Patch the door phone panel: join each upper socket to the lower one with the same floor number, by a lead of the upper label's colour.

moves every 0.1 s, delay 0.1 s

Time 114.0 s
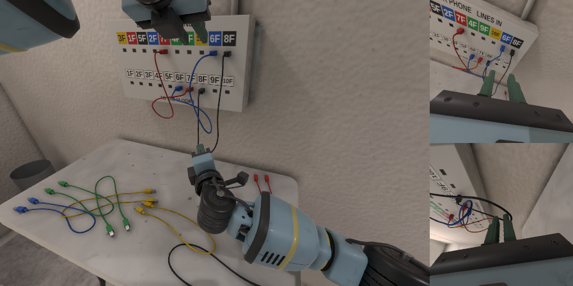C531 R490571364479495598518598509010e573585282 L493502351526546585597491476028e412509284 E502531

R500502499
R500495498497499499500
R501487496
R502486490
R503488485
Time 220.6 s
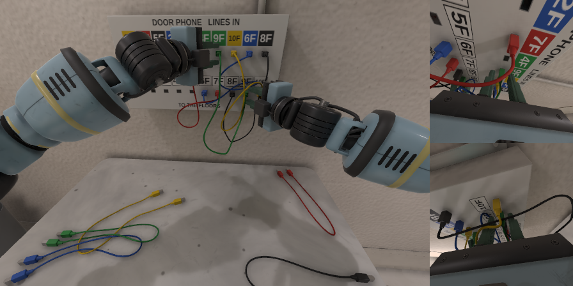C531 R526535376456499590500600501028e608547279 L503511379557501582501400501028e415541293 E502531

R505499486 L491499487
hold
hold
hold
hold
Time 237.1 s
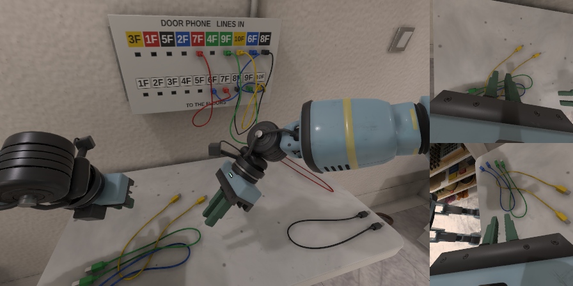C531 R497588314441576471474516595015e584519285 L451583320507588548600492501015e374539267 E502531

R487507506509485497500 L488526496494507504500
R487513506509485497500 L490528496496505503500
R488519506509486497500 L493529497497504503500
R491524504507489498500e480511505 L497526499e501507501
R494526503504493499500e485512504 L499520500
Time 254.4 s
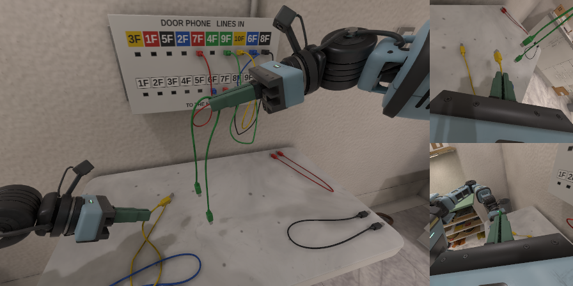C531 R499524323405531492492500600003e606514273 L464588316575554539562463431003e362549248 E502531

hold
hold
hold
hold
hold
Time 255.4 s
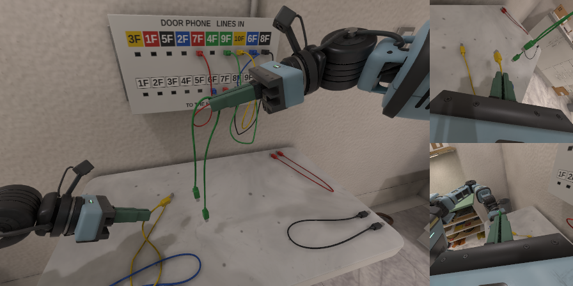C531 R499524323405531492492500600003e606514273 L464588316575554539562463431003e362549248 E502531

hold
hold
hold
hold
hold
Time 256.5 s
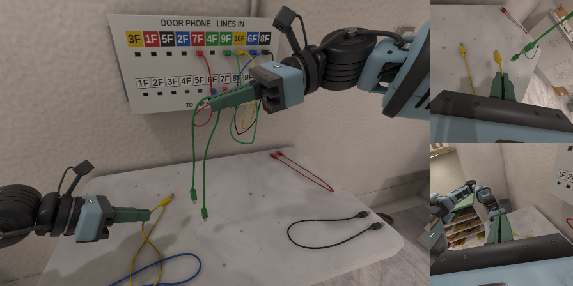C531 R499524323405531492492500600003e606514273 L464588316575554539562463431003e362549248 E502531

R509501507500503500500 L505504506500495506500
R514502511500505500500 L508505510500493508500
R517503513501506500500 L510505512501492509500
R520503516501507500500 L510506513501491510500
R523503517501508500500 L510507514500491511500
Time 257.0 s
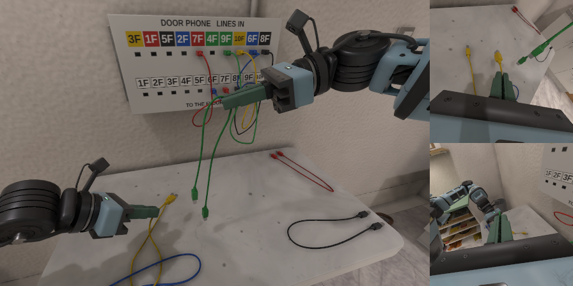C531 R506525328405531500499499600003e609515271 L468590321563562547574473438003e366548256 E502531

R524504518501508500500 L510509515499491511500
R524504518501508500500 L510509514498491511500
R524504519501508500500e508500493 L510511514497491511500e526495529
R523503518501508500500 L511512514497492511500e528495529
R523503518501508500500 L510516514496492510500e529497527
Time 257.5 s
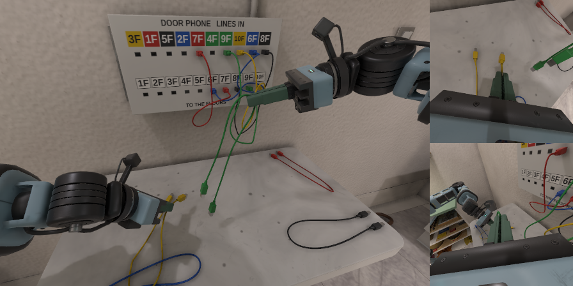C531 R519527338406531514514497599003e614516268 L474596329540575553587488452003e377547271 E502531

R523504518501508499500 L510521514494492510500
R521504516501507499500 L509526513493493509500
R517502513501506500500 L508530512494494508500
R513502510501505500500 L505528508496496505500
R510502508500504500500 L503522504498498503500
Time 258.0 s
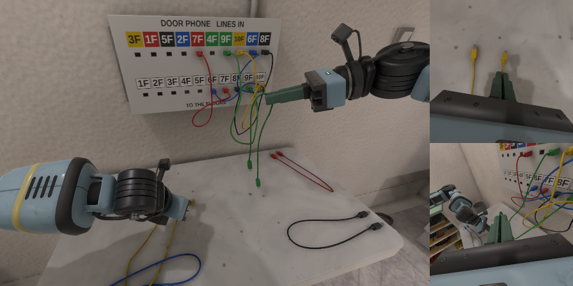C531 R530529347409531527527495596003e618517265 L479609336520585549593499464003e394549284 E502531

R507501506500503500500 L501516501499499501500e505503503
R505500504 L500510501e504501502
R503500502 Le500501500
L500501499500500500500
hold
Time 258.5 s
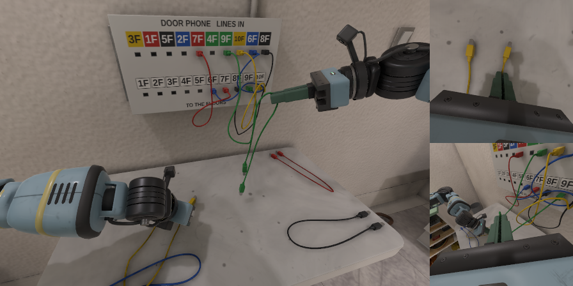C531 R533529349410531530530495595003e619518264 L479615336518586548594500466003e397551286 E502531

hold
hold
hold
hold
hold
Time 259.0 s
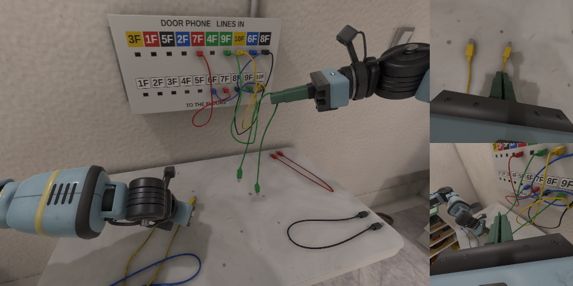C531 R533529349410531530530495595003e619518265 L479615336517586548594500466003e397552286 E502531

hold
hold
hold
hold
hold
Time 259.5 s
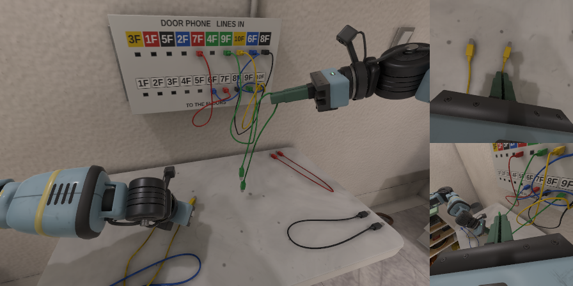C531 R533529349410531530530495595003e619518265 L479615336517586548594500466003e397552286 E502531

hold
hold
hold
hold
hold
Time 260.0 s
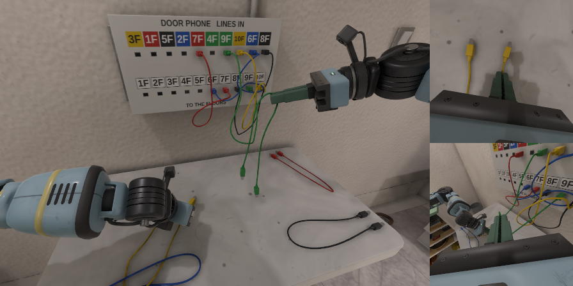C531 R533529349410531530530495595003e619518265 L479615336517586548594500466003e397552286 E502531

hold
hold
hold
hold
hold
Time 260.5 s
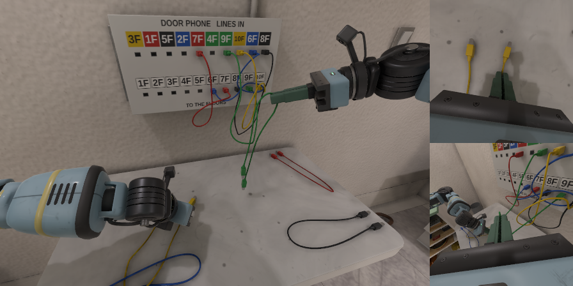C531 R533529349410531530530495595003e619518265 L479615336517586548594500466003e397552286 E502531

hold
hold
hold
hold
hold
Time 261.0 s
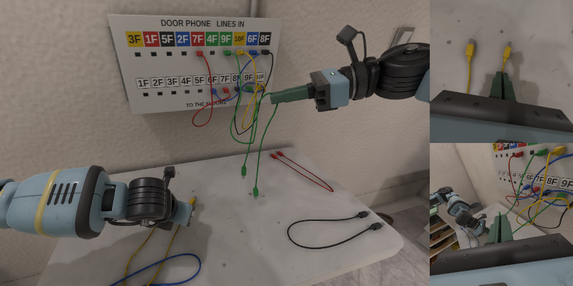C531 R533529349410531530530495595003e619518265 L479615336517586548594500466003e397552286 E502531

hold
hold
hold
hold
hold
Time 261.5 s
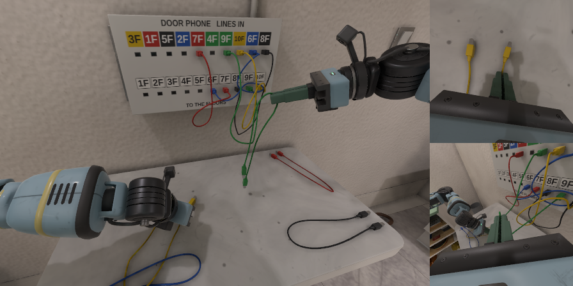C531 R533529349410531530530495595003e619518265 L479615336517586548594500466003e397552286 E502531

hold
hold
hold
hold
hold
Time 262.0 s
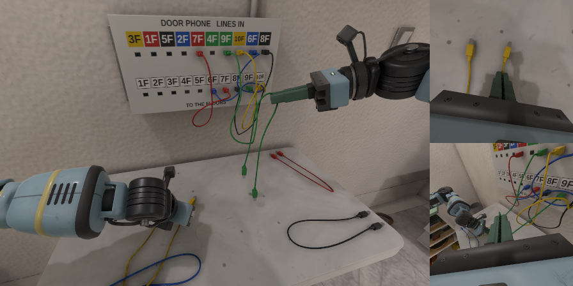C531 R533529349410531530530495595003e619518265 L479615336517586548594500466003e397552286 E502531

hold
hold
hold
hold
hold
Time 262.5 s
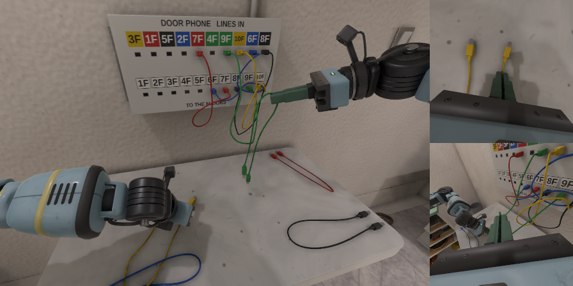C531 R533529349410531530530495595003e619518265 L479615336517586548594500466003e397552286 E502531

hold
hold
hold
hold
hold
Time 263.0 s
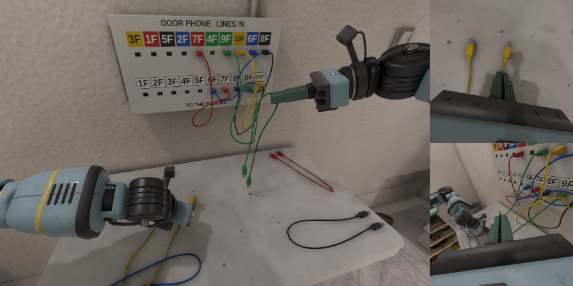C531 R533529349410531530530495595003e619518265 L479615336517586548594500466003e397552286 E502531

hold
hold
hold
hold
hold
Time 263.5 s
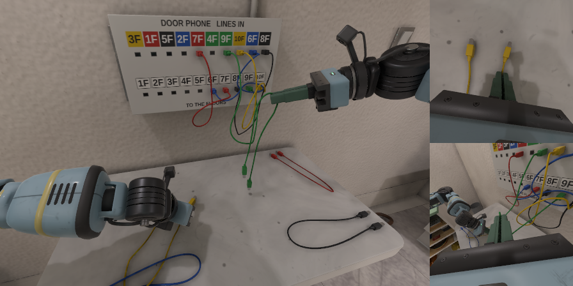C531 R533529349410531530530495595003e619518265 L479615336517586548594500466003e397552286 E502531

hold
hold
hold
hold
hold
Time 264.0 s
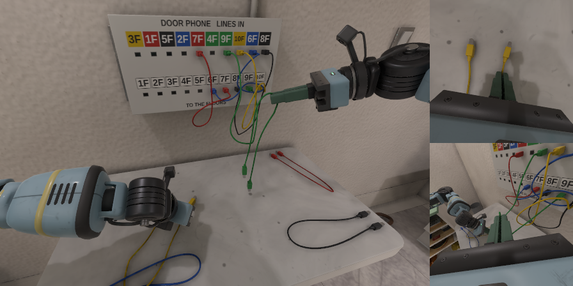C531 R533529349410531530530495595003e619518265 L479615336517586548594500466003e397552286 E502531

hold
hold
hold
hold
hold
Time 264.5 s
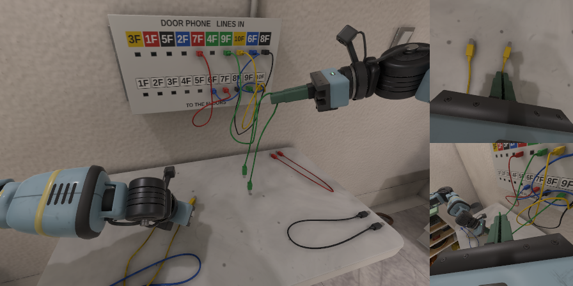C531 R533529349410531530530495595003e619518265 L479615336517586548594500466003e397552286 E502531

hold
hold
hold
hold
R499509499500500499500 L500500500500500500518
R498520497500499498500
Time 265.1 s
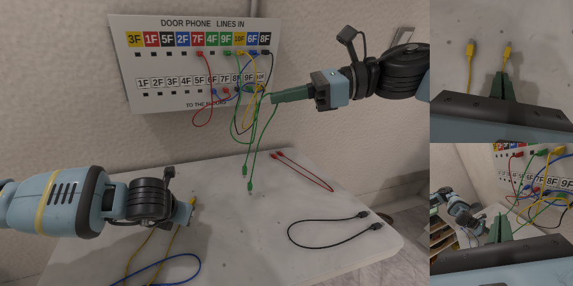C531 R533529349410531530530495595003e619518265 L479615336517586548594500466003e397552286 E502531

R495530495499497498500 L501497500
R491534493499496497500 L501492500
R485534488499496496500e498505504 L501486499501501500500
R482529485499496496500 L500482497502501499500
R480526480499496496500 L500477494504503498500
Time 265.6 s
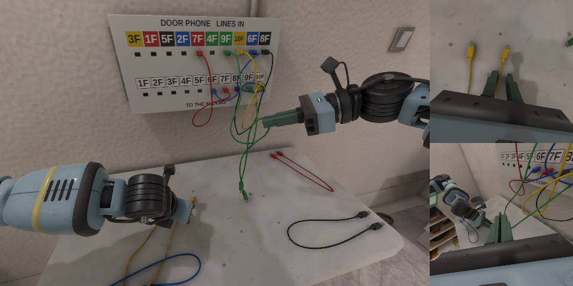C531 R530543346410535526526495596003e619522266 L479613336518586548594500466021e397550286 E502531

R481526477499495495500 L501473491506504498500
R484524474499495494500 L502473488507505497500
R488523471498494494500 L502476487507505497500
R492524469498494494500 L502482489507505497500e491493493
R496524469498494494500 L502487492506504498500
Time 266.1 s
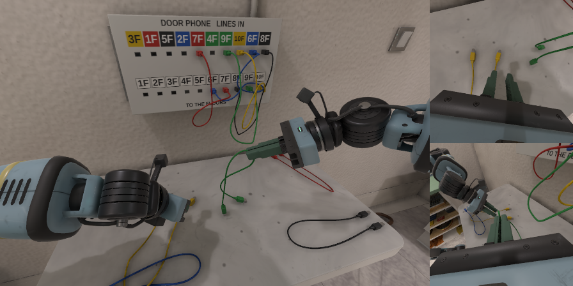C531 R520557334412544518517495598003e619522267 L480599331525580555591500459021e391546282 E502531

R497524470498494493500 L501492494503502498500
R497525470499494493500 L500495497502501499500
R498526470499493493500 L500498499
R499527470498494494500e504507499
R499528471498494494500e503510501
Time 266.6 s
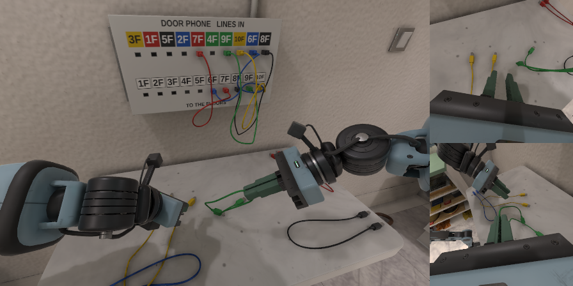C531 R518572316417556505504497600003e620521265 L480594328530574560589500455021e388545281 E502531

R499528472499494494500 L500500500
R500528474499495494500
R500529475499495494500e499509504
R499531476499495495500e499510505
R500533479499495495500e493505508
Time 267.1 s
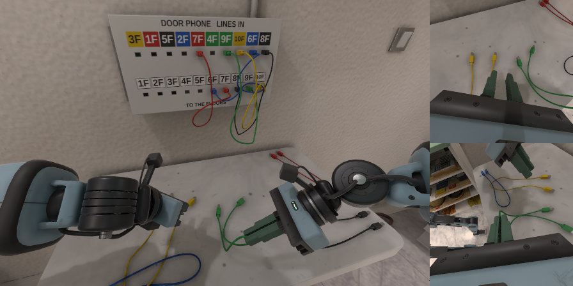C531 R517588301424565495493499600003e621525266 L480594328530574560589500455021e388545281 E502531

R500535484500496495500e491506510
R499535489501497496500e491509511
R500531493e493509509
R501525497500499498500e493509508
R500518498
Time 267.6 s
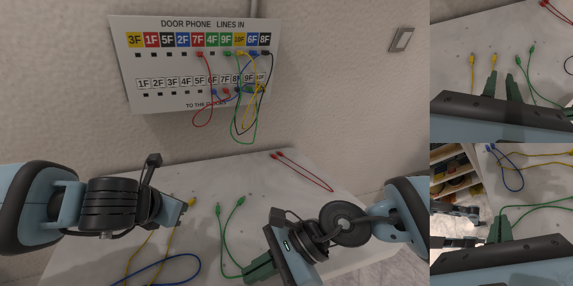C531 R517606293429570491487500599003e617530271 L480594328530574560589500455021e388545281 E502531

R500512499
R500506500
R500502500
hold
hold
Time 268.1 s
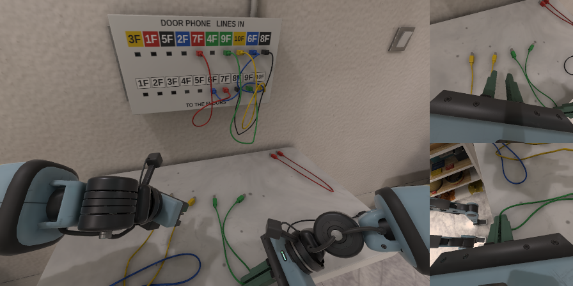C531 R517612292430571490486500599003e616532272 L480594328530575560589500455021e388545281 E502531

R500500501500500500521
hold
R500500500
hold
hold
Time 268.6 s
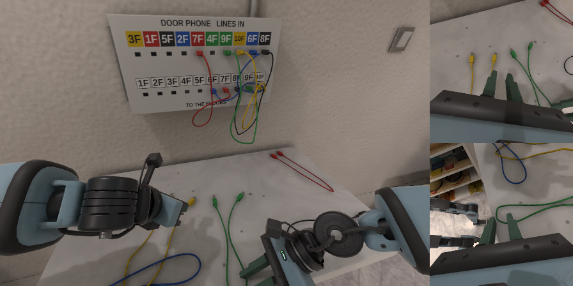C531 R517612292430571490486500599024e616532272 L480594328530575560589500455021e388545281 E502531

hold
hold
R502487503499502501504 L502500500500499499508
R504474506498503503500 L505500500500497498500
R509473513496506506500 L508500500501496498500
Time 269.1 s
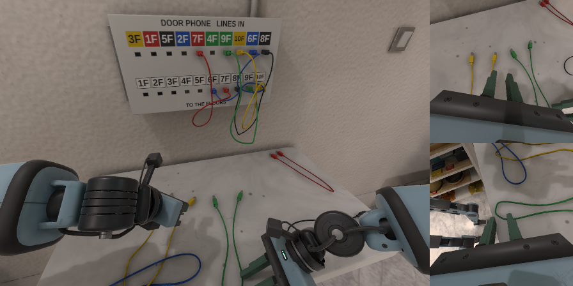C531 R517610292430570491487501599028e617532271 L481594328530574560589500455027e388545281 E502531

R514481519494510510500 L509500501501495498500
R517491523493512512500 L509500502501494498500
R517498524493512512500 L510500501501494498500
R516501523494513511500 L509501500501494499500
R515502523495514510500 L509501500501495499500
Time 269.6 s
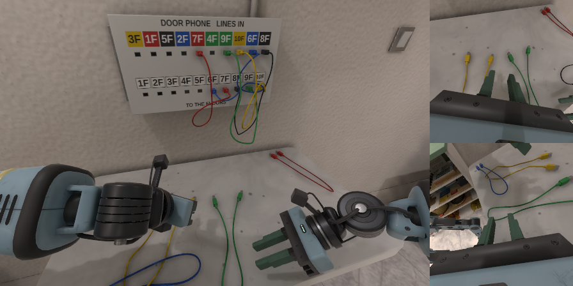C531 R524601303417556497504510599028e627541262 L485594328527572564593497464029e394547284 E502531

R514501522497515509500 L510500500502495498500
R514500522498517508500e509512487 L510501500502494498500
R513499520499517506500e508507488 L509501500501494499500
R512499520499517504500e507504490 L509500500501494499500
R510499519500518504500e505503492 L510501499502495500500e517500508
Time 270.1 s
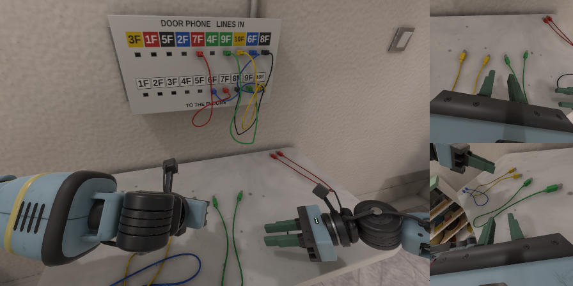C531 R532602315412543520530519593028e633549255 L490594328522570568597495474029e401549289 E502531

R509498518501518503500e504502492 L510501498502495500500e519499508
R510497517501518502500 L509501498502494500500
R509496516500518501500 L509501498502494500500
R508496516500518501500 L509501498503495501500
R508496516501518500500 L508500499503495501500
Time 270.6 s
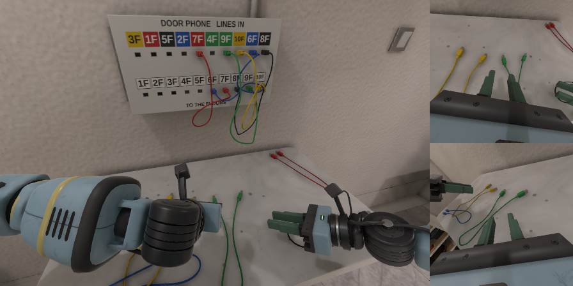C531 R538600325422538549559521578028e635549252 L496595328514567573599496485029e411550293 E502531

R508497515501518500500 L507500499503495500500
R509496515501518499500 L507499500503495500500
R509496515501518499500 L506499500503495501500
R510496514500518499500 L506499501503495501500
R510496513500518498500 L506499501503495501500e516494504
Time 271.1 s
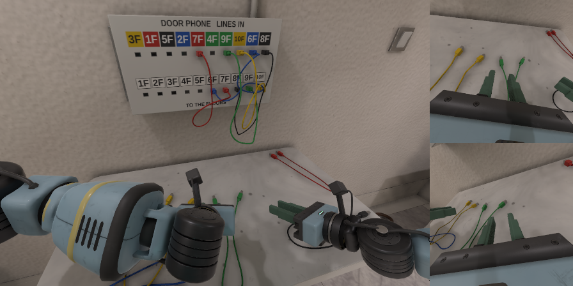C531 R542598333443537573582520554028e632543256 L500594327506563578600497494029e420551295 E502531

R510495513500518498500 L505499501503495501500e518492503
R511496513500518498500 L505498502504495502500e517492503
R511495513500518498500 L505498503504495502500e518492502
R511496512499518497500 L504500504503495501500e514491502
R511495513499518497500 L503502506503496501500e515492501
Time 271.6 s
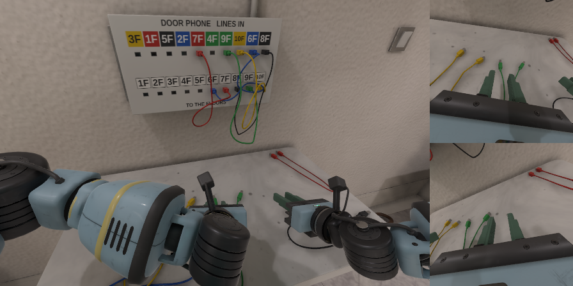C531 R548596339468539586595517527028e626539263 L502594328498558581600500502029e429548297 E502531

R511496512499518497500 L503507507503496502500e516493501
R512494512499518497500 L503509509503496501500e515491501
R512495511498518497500 L501513510502497501500e514491500
R511495511498518498500 L500513509502498501500e510491500
R509495509498515498500 L500511508e507494500
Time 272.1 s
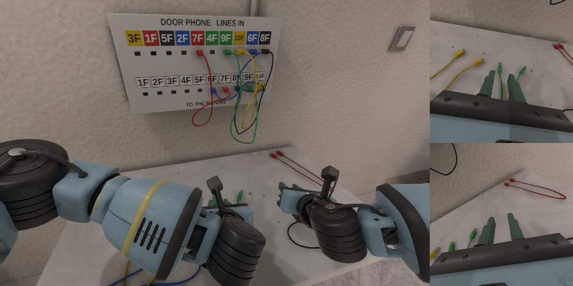C531 R554593347504542591599512490028e617536272 L504597332490553584599502511029e437543297 E502531

R508498506498512498500 L500511506e504498500
R506496505499508499500 L499506504e501499500
R503499503499505499500 L500504502e500500500
R502500502 Le500501500
hold
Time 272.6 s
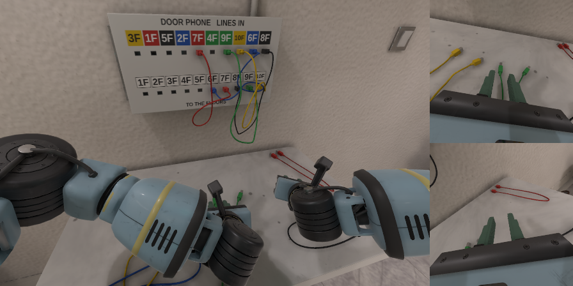C531 R558591350523545587595509470028e611534277 L504602335489552585599502512029e440541297 E502531

hold
hold
L498504509500498499500
L497510519501497499500
L496519526501496499500
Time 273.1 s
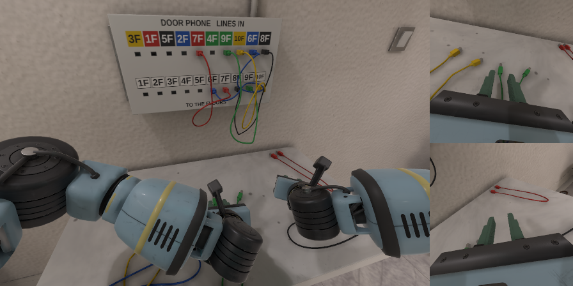C531 R558591350524544586595508470028e610534277 L503603338488552585599501514029e440542297 E502531

L496523526501496499500e507515500
L497523519501497499500e507513499
Re500502500 L499518510
L500512504
L499508501
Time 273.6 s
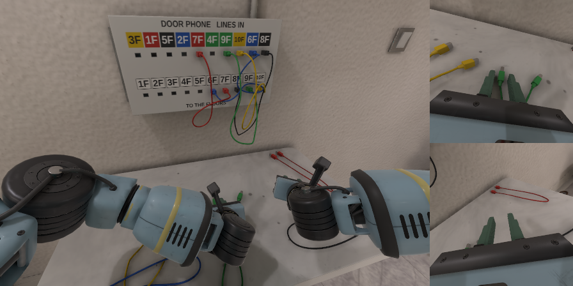C531 R558592351524544586595508470028e610535277 L502614348484551585598500518029e442550297 E502531

L500504501500500500500
hold
hold
L499503501499500500471
L499502501
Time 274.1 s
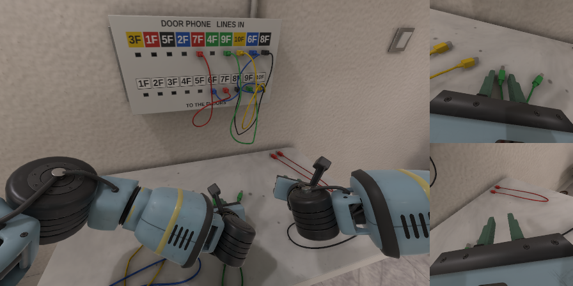C531 R558591351523544587595508470028e611535277 L502615348483550585598501519028e443551297 E502531

L501502501
hold
hold
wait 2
R491502494501498502500 L496491501500501497500
R481503489501495504500 L490480503499502495500
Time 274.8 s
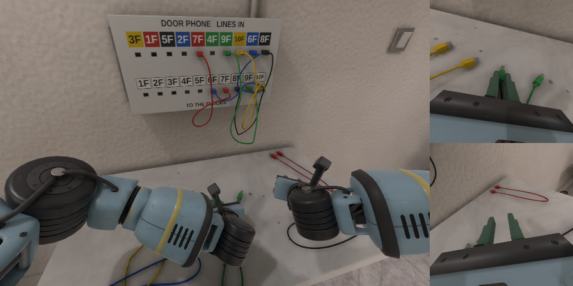C531 R558591350523544587595509470028e610535277 L502614348484550585598500519012e443551297 E502531

R470505486501493504500 L477477507499502491500
R462505487500494502500 L466482510497502487500e449484496
R459507493498498500500 L458486512495498489500e450485493
R459507498497501498500 L456485513493494492500e458487491
R462508500497505496500 L458482513491491494500e465486490
